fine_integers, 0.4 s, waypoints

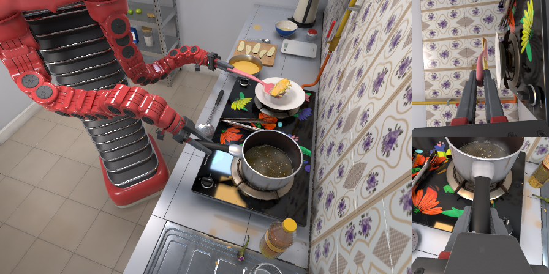R 653 313 1014, 41 60 -68, 82 -57 0, 30. L 277 624 998, 92 39 8, 7 2 -100, 10. Camera 1075 100 1673, -56 27 -79, 44 90 -1
65307,31290,101391,-22888,-12006,-9901,3005,27657,62444,99765,-13104,8617,-9383,998

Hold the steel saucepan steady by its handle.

65291,31280,101366,-22880,-12026,-9887,55,24074,64830,98845,-14419,8932,-8508,48
